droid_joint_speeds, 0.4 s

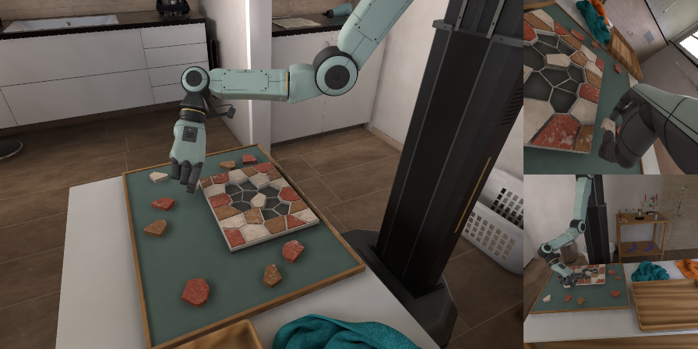R joints 24 24 67 39 -84 -102, 641 -110 49, 21 -6 -98, 31 95 1, 13, tips 23 33 129, 24 77 131, 8 53 77, -14 50 69. Torso joints 693. Base. Camera 713 590 554, -30 -77 -57, -93 37 -1

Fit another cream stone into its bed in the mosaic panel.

[-0.14, -0.58, 0.89, -0.35, 0.45, 1.22, 1.00, 0.000, 0.000, 0.000, 0.000, 0.000, 0.000, 0.000, 0.001, -0.003, 0.000, 0.004, -0.002, 0.000, 0.000, 0.000, 0.000]
